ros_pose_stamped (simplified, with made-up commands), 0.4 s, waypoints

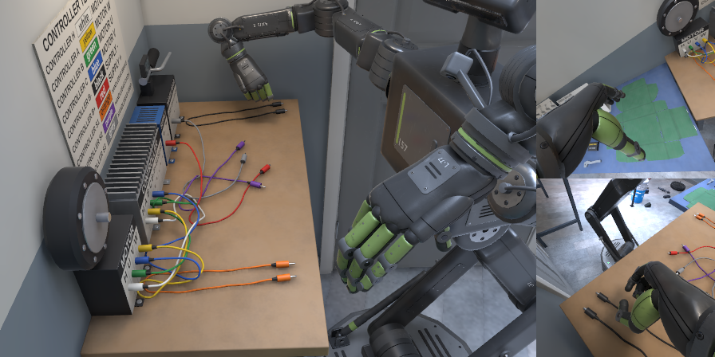R 244 -564 936, -36 -24 -90, -20 96 -18, 7, tips 18 31 107, 18 63 108, 6 44 74, -10 40 66, -21 39 60. L 328 332 1233, 0 0 -100, -100 0 0, 96, tips 15 12 123, 21 -106 124, 4 -106 125, -13 -107 122, -28 -104 102. Base. Camera 548 653 1634, -19 -76 -63, -97 26 -2
right_pose: {position: {x: 0.2441, y: -0.5636, z: 0.9358}, orientation: {x: 0.080, y: -0.971, z: 0.109, w: 0.196}}
right_gripper: {position: 0.0072}
right_thumb: {thumb_x: 0.0177, thumb_y: 0.0311, thumb_z: 0.1067}
right_index: {index_x: 0.0182, index_y: 0.0629, index_z: 0.1080}
right_middle: {middle_x: 0.0065, middle_y: 0.0436, middle_z: 0.0737}
right_ring: {ring_x: -0.0097, ring_y: 0.0403, ring_z: 0.0658}
right_little: {little_x: -0.0212, little_y: 0.0387, little_z: 0.0601}
left_pose: {position: {x: 0.3284, y: 0.3325, z: 1.2326}, orientation: {x: 0.707, y: -0.707, z: 0.001, w: 0.001}}
left_gripper: {position: 0.0960}
left_thumb: {thumb_x: 0.0150, thumb_y: 0.0120, thumb_z: 0.1231}
left_index: {index_x: 0.0211, index_y: -0.1057, index_z: 0.1242}
left_middle: {middle_x: 0.0040, middle_y: -0.1062, middle_z: 0.1253}
left_ring: {ring_x: -0.0125, ring_y: -0.1069, ring_z: 0.1215}
left_little: {little_x: -0.0282, little_y: -0.1044, little_z: 0.1022}
base: {forward: 0.0000, left: 0.0000, turn_left: 0.000}

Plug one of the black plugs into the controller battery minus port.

right_pose: {position: {x: 0.2249, y: -0.5741, z: 0.9046}, orientation: {x: -0.011, y: -0.973, z: 0.076, w: 0.216}}
right_gripper: {position: 0.0074}
right_thumb: {thumb_x: 0.0177, thumb_y: 0.0309, thumb_z: 0.1068}
right_index: {index_x: 0.0182, index_y: 0.0631, index_z: 0.1081}
right_middle: {middle_x: 0.0065, middle_y: 0.0436, middle_z: 0.0738}
right_little: {little_x: -0.0210, little_y: 0.0387, little_z: 0.0602}
left_pose: {position: {x: 0.3279, y: 0.3321, z: 1.2329}, orientation: {x: 0.707, y: -0.707, z: 0.001, w: 0.001}}
left_thumb: {thumb_x: 0.0150, thumb_y: 0.0119, thumb_z: 0.1231}
base: {forward: 0.0000, left: 0.0001, turn_left: 0.000}
